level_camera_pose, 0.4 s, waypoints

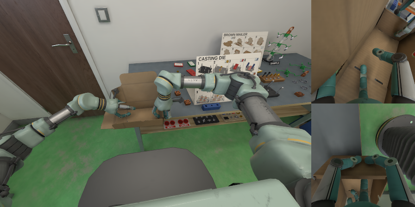R 41 519 377, 0 100 0, -42 0 -91, 17, tips 0 -14 144, 12 6 139, -17 14 145. L -153 521 426, 76 58 30, 65 -61 -45, 52, tips 0 34 147, 30 -17 147, -29 -16 147. Base. Head -8 48. Camera 562, 0 74 67, 100 0 0
R510630344500600500458500409017t500500500i500500500m500500500 L462630356576558530565439455052t500500500i500500500m500500500 B500500500 E500500

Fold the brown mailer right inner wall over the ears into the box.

R510633344500600500459500409000t500522489i491496496m526481484 L462635356575559531565441453080i497504499m471463496
